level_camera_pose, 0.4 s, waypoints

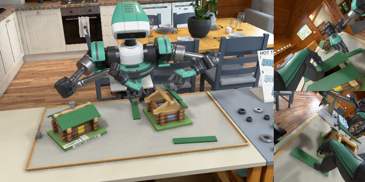R -36 737 1462, 0 100 0, 99 0 10, 36, tips 14 21 125, 23 72 126, 7 72 125, -10 41 66, -21 40 59. L 159 637 1380, -47 87 -14, 82 49 29, 23, tips 14 -28 123, 23 -65 124, 7 -67 125, -10 -43 56, -22 -42 51. Base. Camera 1627, -2 42 91, 100 4 0
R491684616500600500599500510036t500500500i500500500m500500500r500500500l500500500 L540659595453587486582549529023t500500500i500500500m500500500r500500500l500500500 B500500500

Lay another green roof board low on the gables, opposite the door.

R490691617500600500600500509036l500499501 L539661594453587485582550530008t501493498i500502500m500503499r499500500l501501500
